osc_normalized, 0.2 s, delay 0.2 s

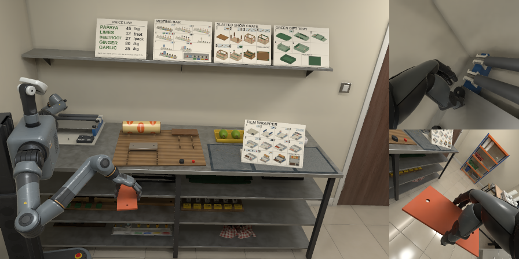R 486 -305 200, -1 0 -100, 100 -1 -1, 84, tips 17 -4 124, 28 97 125, 6 97 125, -17 97 122. L -71 875 102, -5 4 -100, 77 -64 -7, 44, tips 19 -14 124, 26 -74 125, 6 -75 125, -13 -40 67. Base. Camera 484 -1521 1131, 22 87 -43, 97 -22 6

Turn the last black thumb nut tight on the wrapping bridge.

[0.000, 0.000, 0.000, 0.000, 0.000, 0.000, -0.45, 0.000, 0.000, 0.000, 0.000, 0.000, 0.000, 0.000, 0.000, 0.000, 0.000, 0.000, 0.000, -0.047, 0.087, 0.000, 0.000, 0.000, 0.000, 0.16, -0.004, -0.019, -0.006, 0.000, 0.000, 0.000, 0.000, 0.000, 0.000, 0.000, 0.000, 0.000, 0.000, 0.000, 0.002]
